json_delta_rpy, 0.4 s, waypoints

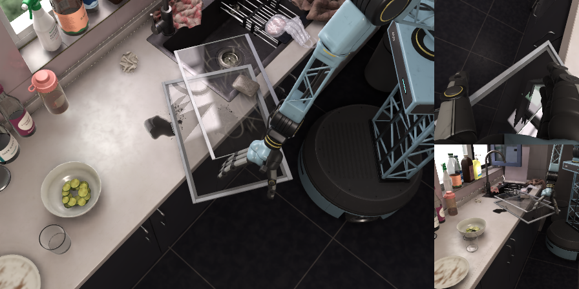R 672 399 870, 37 40 -84, 90 -39 21, 152, tips 0 -93 176, 30 90 178, 0 90 178, -30 90 178. Camera 825 953 2289, -3 -44 -90, -100 0 3

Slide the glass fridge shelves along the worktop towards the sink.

{"arm": {"position": {"x": 80.7, "y": 33.8, "z": -0.5}, "rotation": {"roll": 2.0, "pitch": 2.7, "yaw": 16.2}, "thumb": {"thumb_x": 0.0, "thumb_y": 0.1, "thumb_z": 0.0}, "index": {"index_x": 0.0, "index_y": 0.0, "index_z": 0.4}, "middle": {"middle_x": 0.0, "middle_y": 0.0, "middle_z": 0.4}, "ring": {"ring_x": 0.0, "ring_y": -0.2, "ring_z": -0.6}}}
